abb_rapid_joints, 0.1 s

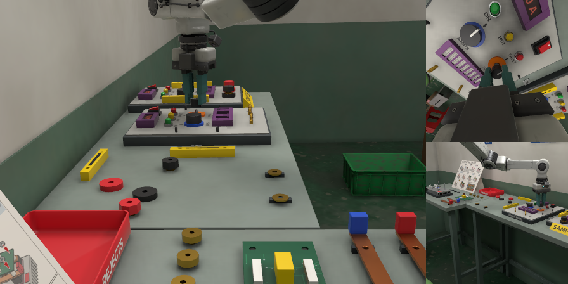R joints -9 47 76 74 -46 -89 -122, 744 -296 69, 0 0 -100, 89 -46 0, 24. Torso joints 568. Base. Camera 734 823 310, -3 -95 -30, -100 3 -3
MoveAbsJ [-8.8,47.4,75.8,73.8,-45.6,-89.3,-122.3], vmax, fine, tool0;
g_MoveTo 23.9;
Set_torso [567.8];
Set_base [0.0,0.0,0.0];

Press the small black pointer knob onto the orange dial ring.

MoveAbsJ [-8.9,47.4,75.8,73.9,-45.6,-89.3,-122.2], vmax, fine, tool0;
g_MoveTo 0.0;
Set_base [0.1,-0.1,0.0];
